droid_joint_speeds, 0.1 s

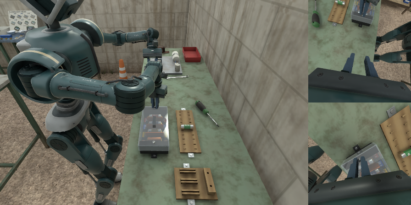R joints 88 17 -100 99 -94 80 12, 412 -13 76, 0 0 -100, 94 -35 0, 9. L joints 37 66 -31 114 -77 84 -52, 393 234 154, 0 -57 -82, -100 0 -1, 30. Torso joints 456. Camera 437 -706 623, -3 80 -61, 100 3 -2

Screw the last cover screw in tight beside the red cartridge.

[-0.07, 0.09, 0.09, 0.08, -0.05, 0.00, 2.13, 1.00, 0.00, 0.01, 0.00, 0.01, 0.00, 0.00, 0.00, 0.72, 0.000]
